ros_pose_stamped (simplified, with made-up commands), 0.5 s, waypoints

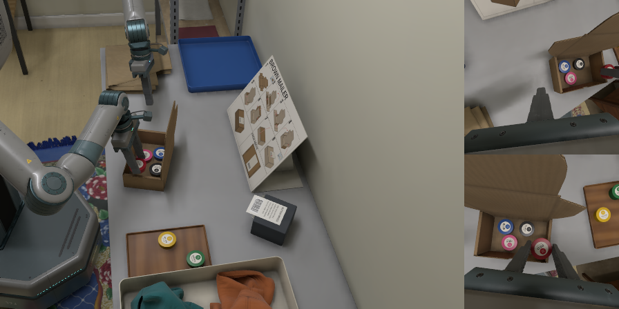R 543 -80 886, 23 -1 -97, -3 -100 0, 54. L 523 194 911, 17 -26 -95, -2 -97 26, 0. Base. Camera 837 -1083 2092, 0 67 -74, 99 9 9
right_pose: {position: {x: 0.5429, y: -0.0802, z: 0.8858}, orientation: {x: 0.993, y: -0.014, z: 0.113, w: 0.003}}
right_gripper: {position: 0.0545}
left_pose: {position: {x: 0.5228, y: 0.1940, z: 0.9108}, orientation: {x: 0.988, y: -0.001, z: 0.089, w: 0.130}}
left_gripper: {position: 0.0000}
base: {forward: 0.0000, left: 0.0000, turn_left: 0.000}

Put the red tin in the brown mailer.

right_pose: {position: {x: 0.5378, y: -0.0458, z: 0.8120}, orientation: {x: 0.993, y: 0.003, z: 0.115, w: -0.002}}
right_gripper: {position: 0.0495}
left_pose: {position: {x: 0.5227, y: 0.1941, z: 0.9108}, orientation: {x: 0.988, y: -0.001, z: 0.089, w: 0.130}}
base: {forward: 0.0000, left: 0.0001, turn_left: 0.000}
